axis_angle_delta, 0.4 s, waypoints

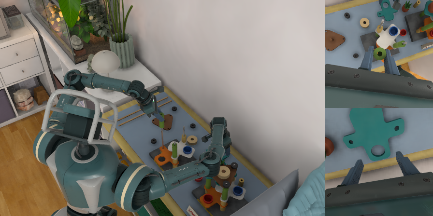R 634 -320 61, 18 -9 -98, 45 89 0, 77. L 466 -60 303, 29 -40 -87, -81 -59 0, 24. Base. Camera -539 -740 1480, 61 41 -68, 53 -85 -3

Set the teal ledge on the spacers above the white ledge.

right position: 0.2 -0.2 -0.6; rotation: -0.01 0.00 1.00 2.5
left position: 0.0 0.0 0.0; rotation: 0.96 0.15 -0.24 0.1; gripper: 2.0
base: 0.0 0.0 0.0
